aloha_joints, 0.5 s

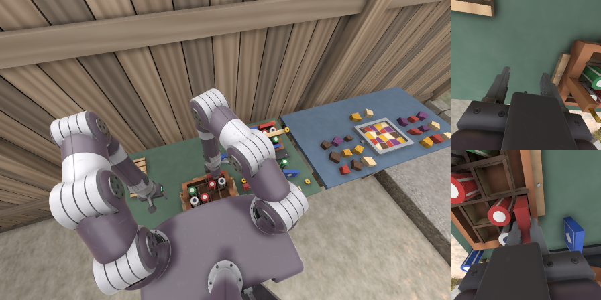R joints -22 55 15 113 1 -3 -69, 352 -73 87, 0 0 -100, 100 0 0, 19. L joints 8 46 26 120 -1 -12 -10, 313 223 100, 0 0 -100, -5 -100 0, 57. Torso joints 887. Base. Camera 8 -20 908, 50 -16 -85, -31 -95 0
[0.138, 0.801, 0.458, 2.088, -0.018, -0.203, -0.168, 0.61, -0.377, 0.960, 0.260, 1.969, 0.012, -0.047, -1.207, 0.20, 0.887, 0.000, 0.000, 0.000]

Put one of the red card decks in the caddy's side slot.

[0.138, 0.801, 0.458, 2.088, -0.018, -0.203, -0.168, 0.61, -0.378, 0.999, 0.269, 1.940, 0.010, -0.065, -1.205, 0.13, 0.887, 0.000, 0.000, 0.000]
